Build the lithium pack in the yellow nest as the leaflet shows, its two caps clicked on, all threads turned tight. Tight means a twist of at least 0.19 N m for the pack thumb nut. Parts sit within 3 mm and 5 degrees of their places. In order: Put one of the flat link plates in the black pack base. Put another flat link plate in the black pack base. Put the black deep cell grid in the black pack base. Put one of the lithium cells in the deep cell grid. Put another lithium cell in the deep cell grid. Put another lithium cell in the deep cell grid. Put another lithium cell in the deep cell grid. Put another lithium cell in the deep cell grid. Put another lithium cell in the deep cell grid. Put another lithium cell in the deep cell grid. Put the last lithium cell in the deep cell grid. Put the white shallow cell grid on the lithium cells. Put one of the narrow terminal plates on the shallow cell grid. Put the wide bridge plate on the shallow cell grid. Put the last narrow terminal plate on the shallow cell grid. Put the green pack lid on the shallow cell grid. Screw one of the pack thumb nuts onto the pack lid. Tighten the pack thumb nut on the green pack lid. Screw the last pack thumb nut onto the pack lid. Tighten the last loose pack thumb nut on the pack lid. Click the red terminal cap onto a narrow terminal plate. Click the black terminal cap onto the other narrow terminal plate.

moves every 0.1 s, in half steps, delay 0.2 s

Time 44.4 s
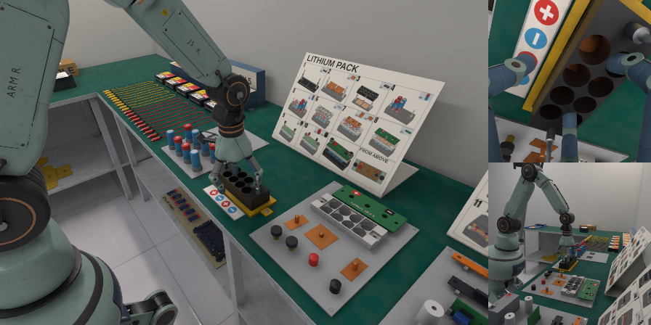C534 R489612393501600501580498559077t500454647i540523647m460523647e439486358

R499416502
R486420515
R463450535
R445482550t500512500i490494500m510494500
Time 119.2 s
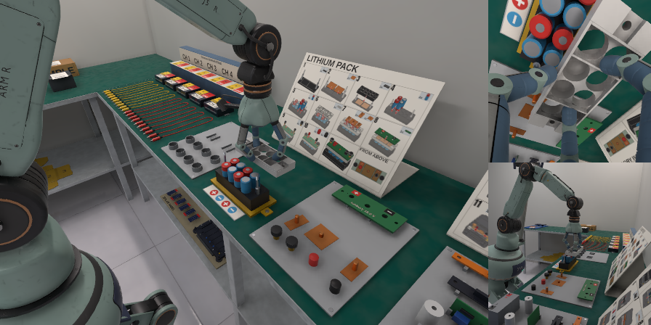C534 R501590396501600500580500560054t500477646i536521646m465520646e437484355

hold
hold
R500500500
R498500499
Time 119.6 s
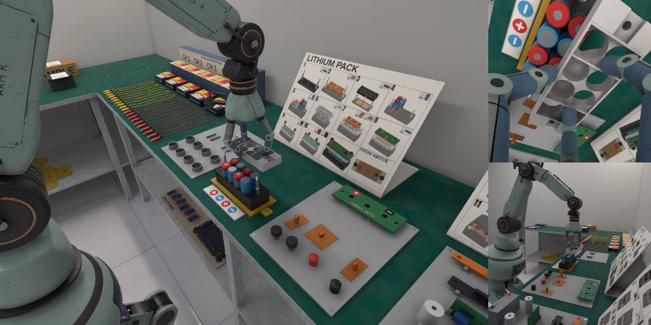C534 R496590399501600500580500561054t500477646i536521646m465520647e436483355

R488500490502500501500
R475500479
R467500474501500498500
R467502474
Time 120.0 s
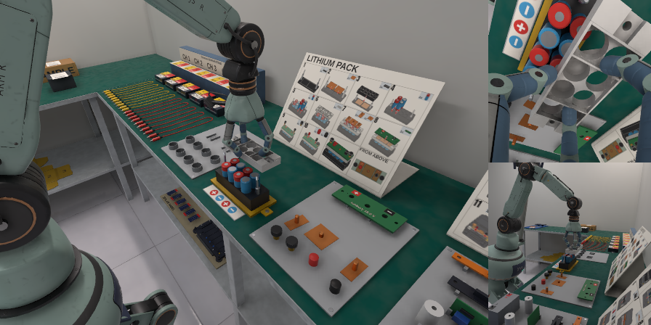C534 R495590398500600501580500561054t500477646i536521646m465520647e434482354

R476510482
R491514492
R497516498
R498514499
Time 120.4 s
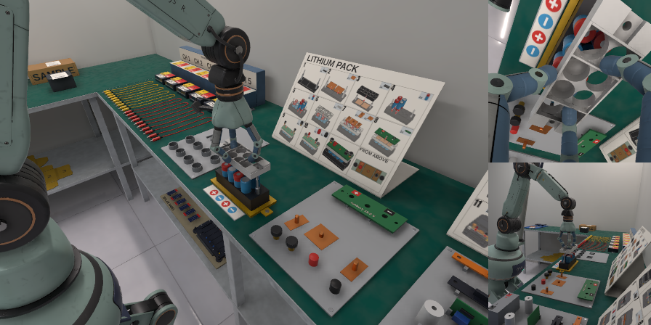C534 R489592393501600501580498561054t500477646i536521646m465520647e430480351

R500508500
hold
Rt500504499i489496498m512496498
hold
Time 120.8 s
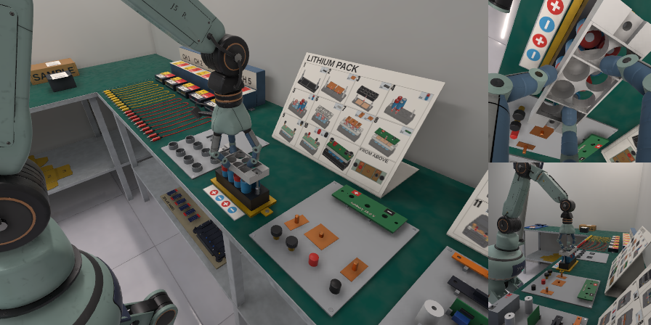C534 R489594393501600501580499561054t500477646i536521646m465520647e431480352

R500502500
R500514500501500498500
R500524500
R500526500
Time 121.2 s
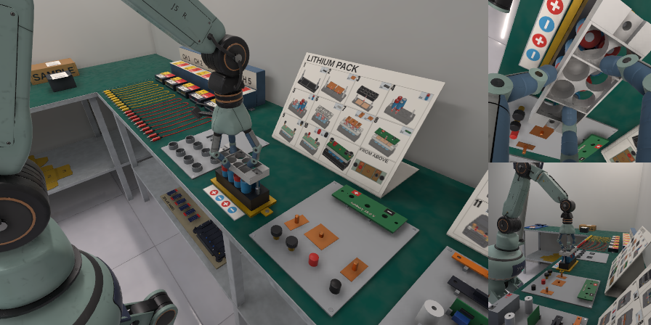C534 R489596393501600501580498560054t500477646i536521646m465520647e431481352

R500520500
R498510499
R498504499
hold
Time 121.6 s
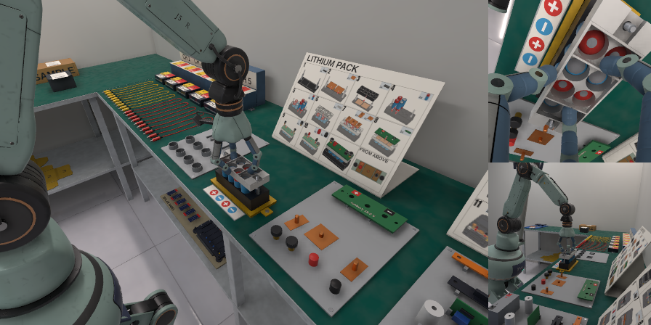C534 R489600393502600501580498561054t500477646i536521646m465520647e433482353

hold
Rt500503499i491497498m509498498
Rt500501500i497499500m503499500
Rt500499500i501501500m499501500
Rt500497500i503502500m497502500
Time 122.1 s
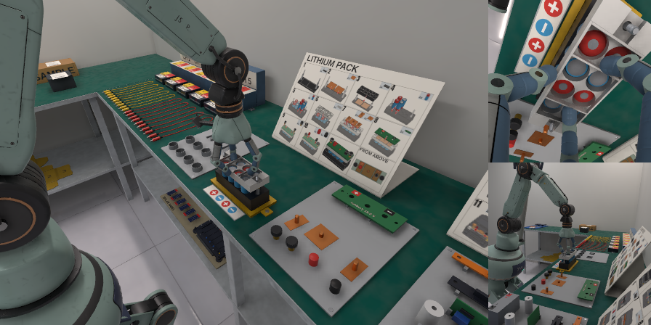C534 R489600393502600501580498560055t500477646i537521646m465520647e433482353

Rt500495500i504502500m496502500
Rt500479500i511506500m489507500
Ri507504500m489506500
Rt500486500i501500500
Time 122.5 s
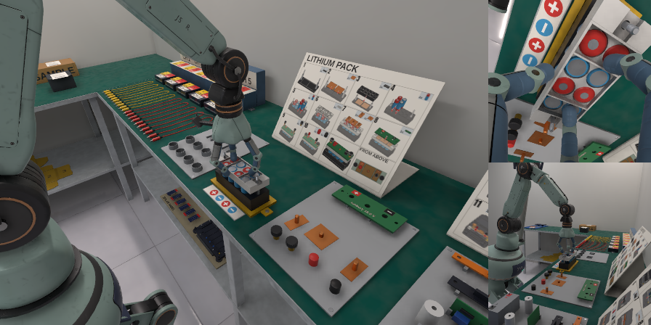C534 R489600393502600501580498561076t500463647i544526647m457525647e433482353

Ri495497500m498501499
Ri494497500m504498500
Ri496498500m507496500
hold
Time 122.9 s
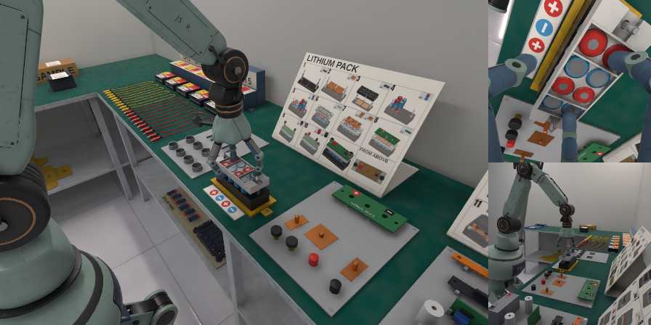C534 R489600393502600501580498560082t500454647i542524647m454526647e433482353

Rm504498500
R500498500
R500482500
R505466496
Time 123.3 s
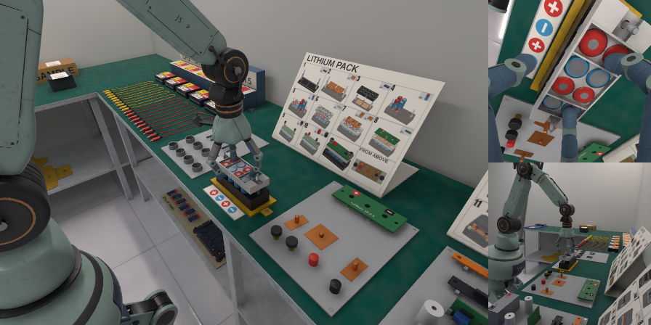C534 R489600393502600501580498560077t500454647i540523647m459523647e433482353

R526462479500504500500
R548466460500510500500t500506500i495497500m505497500
R563482448499514502500t500512500i490494500m510494500
R572494442499516502500t500512500i490494500m511494500
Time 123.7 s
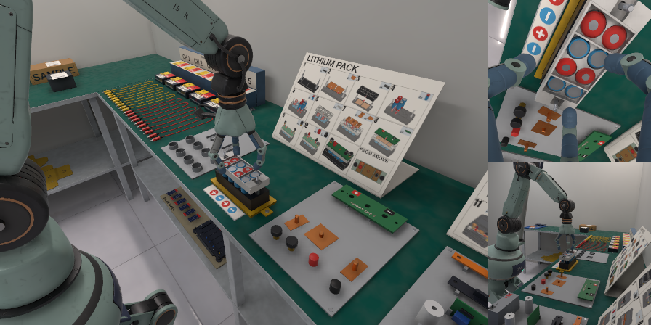C534 R494593389502600501582498558074t500455647i539523647m461523647e432480351

R576504440500516500500t500512500i489494500m511494500
R573512440500516500500t500512500i489494500m511494500
R569524442497516501500t500512500i489494500m511494500
R567538446498516499500i489494500m511494500
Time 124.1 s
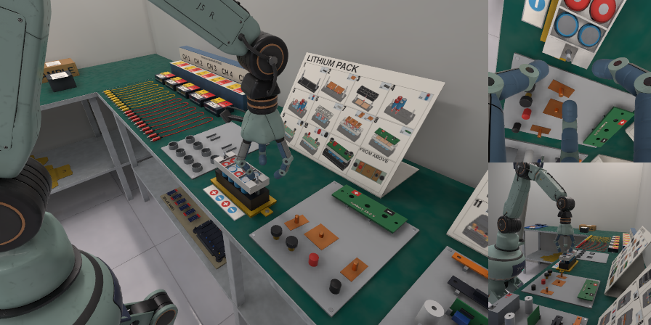C534 R509593376500600502588499548043t500472647i526515647m474515647e440484350

R558550452498516499500t500504499i495497498m505497498
R548556460498518499500t500504500i496497500m504497500
R531550475498518499500t500503499i497498499m503498499
R513540487500516500500t500503499i496498499m504498499
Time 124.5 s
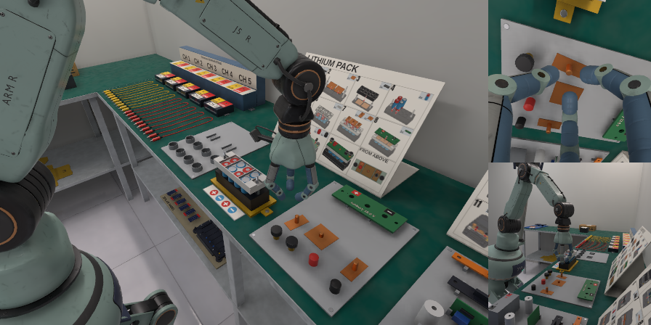C534 R522603365500600500593500536024t500480646i517510646m483510646e453490350

R502522497i499499499m502499499
Rt500502500i497498499m503498499
R499500502498500499500t500499500i500499500m501500500
Rt500501499i498499499m502499499
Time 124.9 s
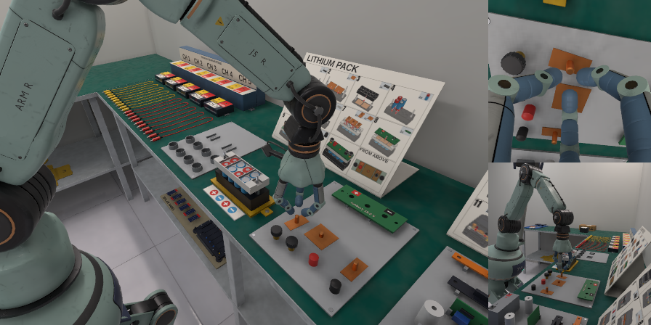C534 R524608363500600501596500529017t500483646i514508645m486508645e456493350

R500500500t500499501i502501501m498501501
Rt500499501
hold
Ri501501501
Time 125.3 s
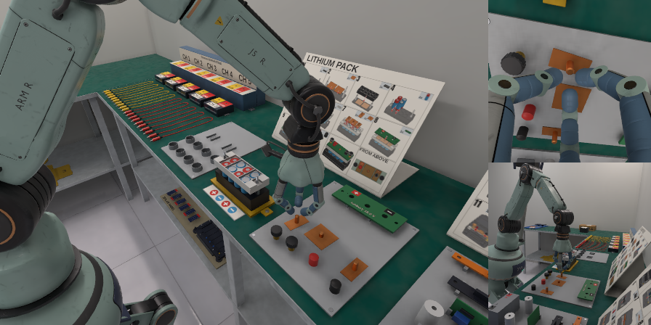C534 R524608363500600500596500529018t500482646i515508646m486508646e456493350

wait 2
R500512500
R501524503500498500500
R501530503
R500530500500498500500t500504500i496497500m503498500
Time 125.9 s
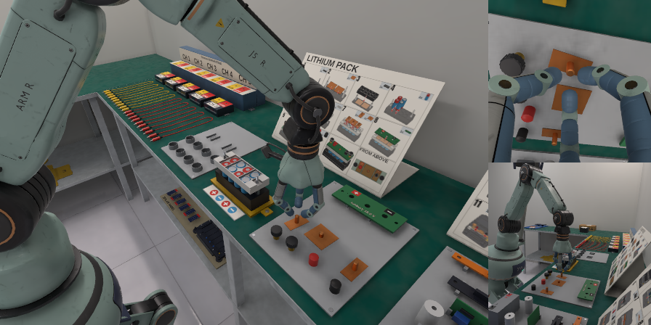C534 R524611364500600500595500530019t500482646i516509647m485509646e457494350

R500522500
R500512500t500504500i495497500m504498500
Rt500504500i495498500m504498500
Rt500504500i495498500m504498500
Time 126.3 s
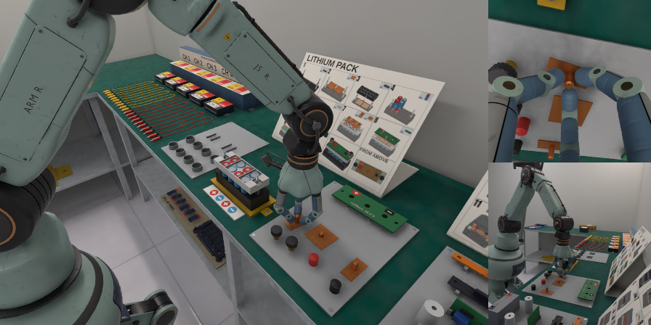C534 R524616364500600500595500531011t500487646i511506647m488507646e460496351

R500500500t500505500i495497499m504498500
Rt500501499i497498498m502499499
Rt500504497i493496495m506496496
Rt500505497i492495495m507496495
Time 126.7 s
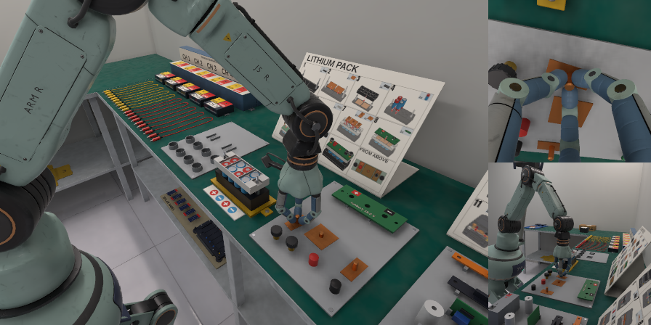C534 R524616364500600500595500531007t500489647i509506647m490506647e460496351

R500498500i493496496
R500480500500498500500m506497497
R500458500500496500500
R500434500500496500500
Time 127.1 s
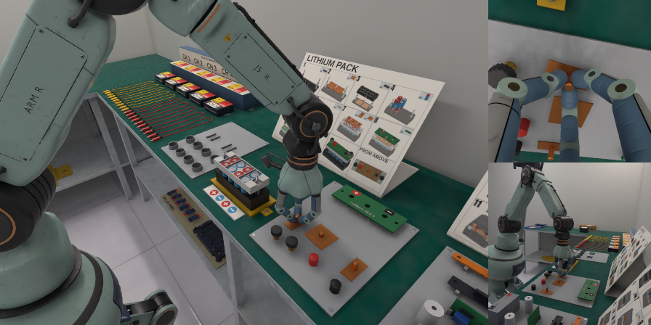C534 R524614364500600500595500531006t500489646i509505646m491505646e459495351

R498414503500496500500
R487408513500494500500
R472418527
R455444547500496500500
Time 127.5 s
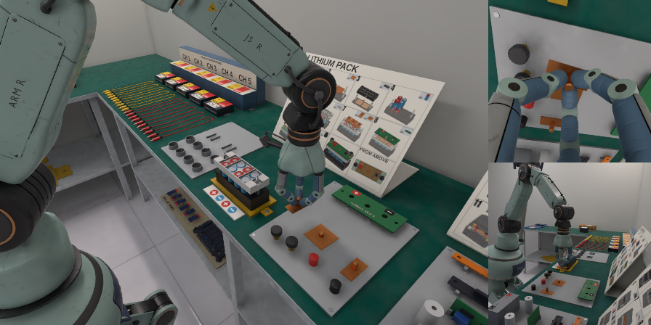C534 R522595366501600500594499535006t500489646i509505646m490506646e450489349

R441472561500496500500
R434490567501494503500
R432498568
R430502571500496500500
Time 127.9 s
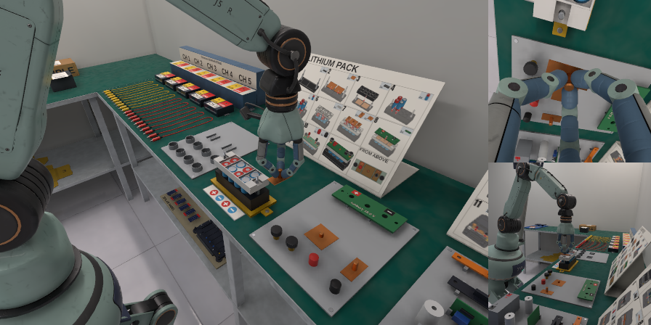C534 R509589379500600500592500539006t500489646i509505646m490506646e440484350

R431500572500494500500
R432500570
R434502567502496501500
R441504561502494501500
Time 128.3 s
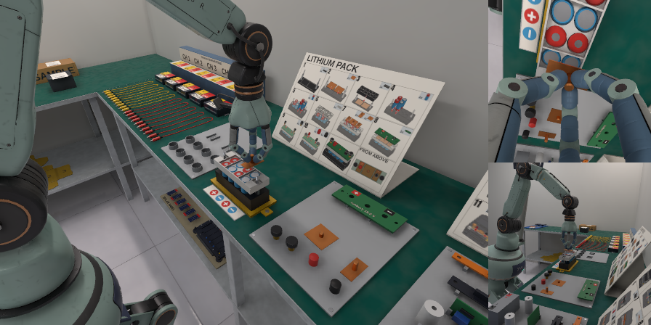C534 R496589393501600499591500541006t500489646i509505646m490506646e433481352

R446510553
R469520532502496501500
R488528514502496501500
R498520503
